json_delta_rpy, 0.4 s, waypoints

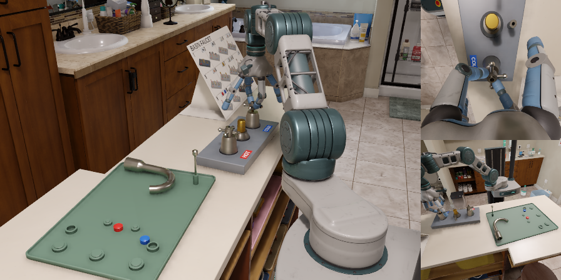R 391 -557 116, 0 0 -100, 65 -76 -1, 18, tips 0 -19 156, 101 0 155, 0 18 156, -98 0 156. Base. Camera 83 696 589, 31 -85 -43, -94 -34 -1

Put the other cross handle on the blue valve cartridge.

{"arm": {"position": {"x": 0.0, "y": -0.4, "z": -8.5}, "rotation": {"roll": -0.1, "pitch": 0.0, "yaw": 0.0}, "grip": 0.02, "thumb": {"thumb_x": 0.0, "thumb_y": 7.2, "thumb_z": -3.5}, "index": {"index_x": -0.3, "index_y": 0.0, "index_z": 0.1}, "middle": {"middle_x": 0.0, "middle_y": -11.2, "middle_z": -6.6}, "ring": {"ring_x": -0.5, "ring_y": 0.0, "ring_z": -0.4}}}
